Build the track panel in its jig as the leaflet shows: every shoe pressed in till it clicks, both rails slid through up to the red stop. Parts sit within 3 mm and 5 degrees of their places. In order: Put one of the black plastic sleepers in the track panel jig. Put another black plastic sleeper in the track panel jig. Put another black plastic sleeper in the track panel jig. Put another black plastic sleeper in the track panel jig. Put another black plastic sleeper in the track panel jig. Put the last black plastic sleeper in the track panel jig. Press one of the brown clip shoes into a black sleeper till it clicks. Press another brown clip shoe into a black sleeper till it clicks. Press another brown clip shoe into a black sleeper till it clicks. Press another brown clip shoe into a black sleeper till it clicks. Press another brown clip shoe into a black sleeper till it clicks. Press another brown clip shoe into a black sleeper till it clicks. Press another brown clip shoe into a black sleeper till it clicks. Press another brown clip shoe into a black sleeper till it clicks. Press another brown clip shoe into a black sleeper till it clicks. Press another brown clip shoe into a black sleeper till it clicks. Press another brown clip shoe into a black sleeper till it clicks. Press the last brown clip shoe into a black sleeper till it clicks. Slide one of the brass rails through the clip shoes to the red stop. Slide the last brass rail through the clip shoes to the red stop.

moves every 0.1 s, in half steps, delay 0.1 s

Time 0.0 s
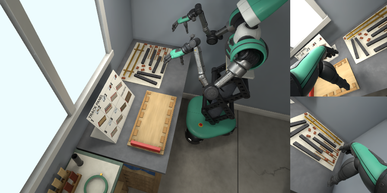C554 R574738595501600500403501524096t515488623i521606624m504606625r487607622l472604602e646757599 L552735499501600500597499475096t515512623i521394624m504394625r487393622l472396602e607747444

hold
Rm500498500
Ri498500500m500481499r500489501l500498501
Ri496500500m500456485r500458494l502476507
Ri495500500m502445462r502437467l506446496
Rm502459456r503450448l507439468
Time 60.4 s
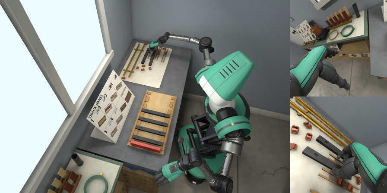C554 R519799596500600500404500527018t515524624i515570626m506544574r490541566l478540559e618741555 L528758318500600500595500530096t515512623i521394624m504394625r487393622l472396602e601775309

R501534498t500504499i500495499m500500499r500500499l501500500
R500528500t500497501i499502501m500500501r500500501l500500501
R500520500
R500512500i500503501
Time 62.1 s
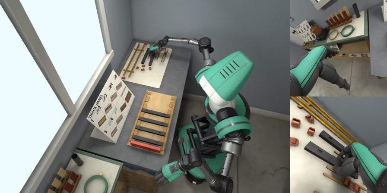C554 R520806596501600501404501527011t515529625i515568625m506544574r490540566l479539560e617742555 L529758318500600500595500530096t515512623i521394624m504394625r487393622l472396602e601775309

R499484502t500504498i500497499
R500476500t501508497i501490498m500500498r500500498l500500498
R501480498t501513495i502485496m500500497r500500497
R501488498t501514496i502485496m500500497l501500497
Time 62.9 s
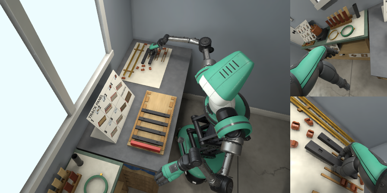C554 R519802596501600501404501527008t515532624i515567625m507544569r490540561l479540556e618741555 L528758318500600500595500530096t515512623i521394624m504394625r487393622l472396602e601775309

R502476494
R500454486500498500500m500500497r500501497l500501498e510500500
R503438461500492500500e521492497
R505434433502482501500m500500497l500501498
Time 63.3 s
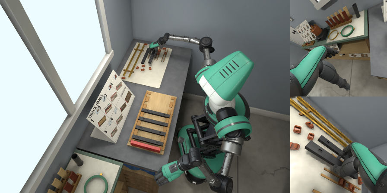C554 R519797594501600501403500526008t515532624i515567625m507544566r491541558l479540553e619741555 L528758318500600500595500530096t515512623i521394624m504394625r487393622l472396602e601775309

R508454396502468504500m500501498r499501498l500501498
R508480370504456505500
R508498353504450505500
R508502353503448507500
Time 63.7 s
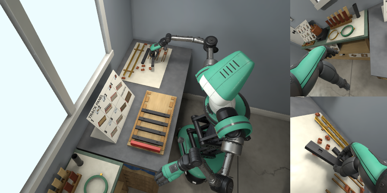C554 R520789572498600503400497503009t515532624i515567625m507545563r490542556l478541551e626738553 L529758318500600500595500530096t515512623i521394624m504394625r487393622l472396602e601775309

R509502351500448507500
R509500351500448507500
R509500351501448506500
R506500352498448506500
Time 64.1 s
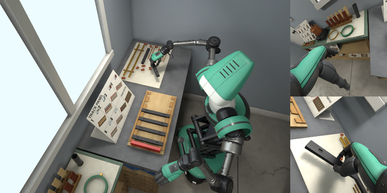C554 R522789543491600503406493468009t515532624i515567625m507545563r490542556l478541551e632738552 L528758318500600500595500530096t515512623i521394624m504394625r487393622l472396602e601775309

R506502352498448506500
R508502353497448508500
R509500351497448508500
R506498352495448507500
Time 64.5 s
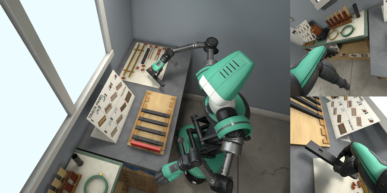C554 R523790513486599499423489437009t515532624i515567625m507545563r490542556l478541551e628741553 L528758318500600500595500530096t515512623i521394624m504394625r487393622l472396602e601775309

R506500352495448507500
R507502355495448507500
R507500355495448507500
R507502358494450505500
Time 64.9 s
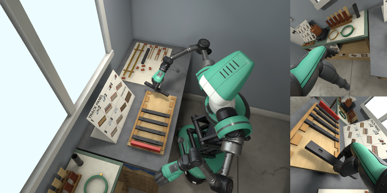C554 R524789484483598492451484414009t515532624i515567625m507545563r490542556l478541551e614746556 L528758318500600500595500530096t515512623i521394624m504394625r487393622l472396602e601775309

R507514376495460504500
R505530404496472502500
R503536439498484503500
R503532468
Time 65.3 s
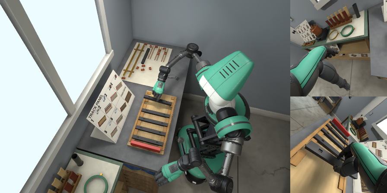C554 R525793460484598485475481405009t515532624i515567625m507545563r490542556l478541551e594754553 L528758318500600500595500530096t515512623i521394624m504394625r487393622l472396602e601775309

R502518487
hold
R500500500
hold
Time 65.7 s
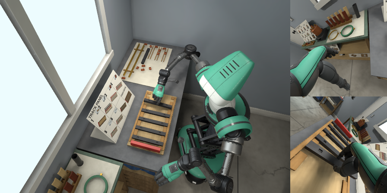C554 R525797458483597485477481405009t515532624i515567625m507545563r490542556l478541551e590757552 L528758318500600500595500530096t515512623i521394624m504394625r487393622l472396602e601775309

hold
R501510503501500498500
R501520503
R499522502501500498500
R500514500
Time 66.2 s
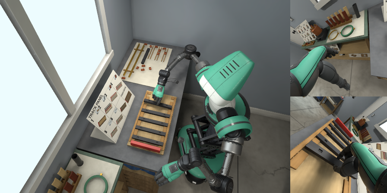C554 R525799458484598485477482405009t515532624i515567625m507545563r490542556l478541551e590757552 L528758318500600500595500530096t515512623i521394624m504394625r487393622l472396602e601775309

R506508499501500498500
R510506500499500497500
R504508501497500491500
R498512503496500485500
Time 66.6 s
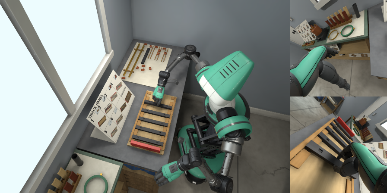C554 R526801458485598485476482405009t515532624i515567625m507545563r490542556l478541551e591757552 L528758318500600500595500530096t515512623i521394624m504394625r487393622l472396602e601775309

R499510509497500486500
R503504514503502492500
R503502507516502494500
R498504496526502494500t500512496m500500499r500501500
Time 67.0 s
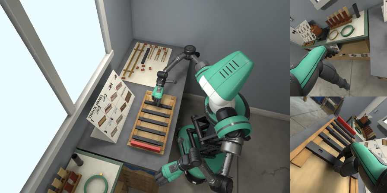C554 R526803459493598484474483405009t515533624i515567625m507545563r490542556l478541551e590758552 L528758318500600500595500530096t515512623i521394624m504394625r487393622l472396602e601775309

R496506492524500492500
R496504495518500495500e469504489
hold
hold
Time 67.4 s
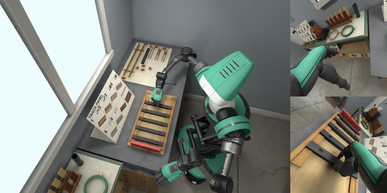C554 R526804459498600498474498404008t515533624i515568625m507545562r490542556l478541551e583760549 L528758318500600500595500530096t515512623i521394624m504394625r487393622l472396602e601775308

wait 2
Rt500508498i502488498
R500498500t500503499i501496499
Rt500499500i500501500
R500496500t500499500
R500494500t500498500i500502500
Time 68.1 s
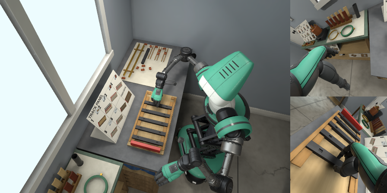C554 R526804459498600500474499404010t515532624i515570625m507545562r490542556l478541551e582760549 L528758318500600500595500530096t515512623i521394624m504394625r487393622l472396602e601775308

R500490500t500498500i500502500
R500484500t500493500i500505500m500500502r500499501l500499501
R502474501t500492500i500504500m500499506r500499504l501498503
R501460506t500493500i500501500m500499508l500498505
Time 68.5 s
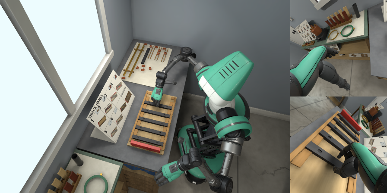C554 R526802459498600500473499404017t514527624i515574625m507545563r490542557l478541552e582759549 L528758318500600500595500530096t515512623i521394624m504394625r487393622l472396602e601775308

R499450516500502500500i500498500m500499507r500499507
R492446548500512500500t501498500m500500506l500500502
R487452583500524500500r500499505l501500502
R481470617500536500500r500500502
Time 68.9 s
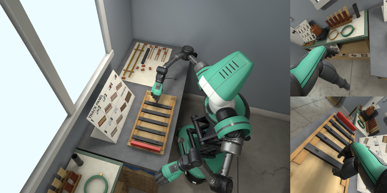C554 R524792465497600500468499405021t515522624i515573625m507543573r490540564l478539556e584757550 L528758318500600500595500530096t515512623i521394624m504394625r487393622l472396602e601775308

R479488638499544497500l500500502
R476500648499548497500l500500502
R475500650501550498500
R475500650501550498500
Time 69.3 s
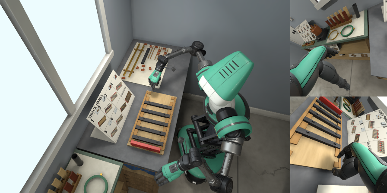C554 R520790492498600500441499419021t515522624i515573625m507544574r490540566l478539559e603751555 L528758318500600500595500530096t515512623i521394624m504394625r487393622l472396602e601775308

R476498648500550500500e558482501
R476500648500550500500e546490500
R475500650502550501500
R475500650503550499500
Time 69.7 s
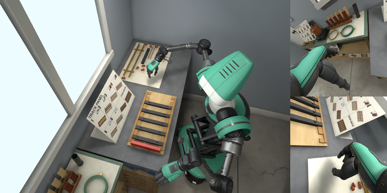C554 R516789523499600500417499444021t515522624i515573625m507544574r490540566l479539559e616747556 L528758318500600500595500530096t515512623i521394624m504394625r487393622l472396602e601775309

R474500649501550498500
R475500647501550498500
R475500647500550500500
R475498647502550501500
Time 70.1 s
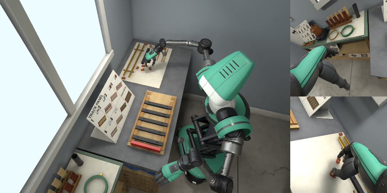C554 R511790553500600500403500476021t515522624i515573625m507544574r490540566l479539559e617745555 L528758318500600500595500530096t515512623i521394624m504394625r487393622l472396602e601775309

R474500649502550501500
R474500649503548499500
R474502645501548498500
R478514625500540500500
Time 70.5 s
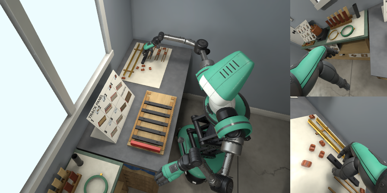C554 R506789583501600500400500510021t515522624i515573625m507544574r490540566l479539559e611747556 L528758318500600500595500530096t515512623i521394624m504394625r487393622l472396602e601775309

R482528601502530501500
R487534566503518499500
R492532533503508499500
R493520510
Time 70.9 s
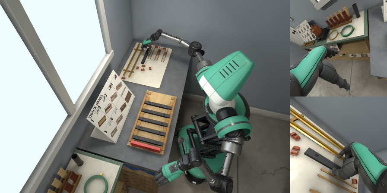C554 R503794602501600500404501529021t515522624i515573625m507544574r490540566l479539559e599751555 L528758319500600500595500530096t515512623i521394624m504394625r487393622l472396602e601775309

hold
hold
hold
hold
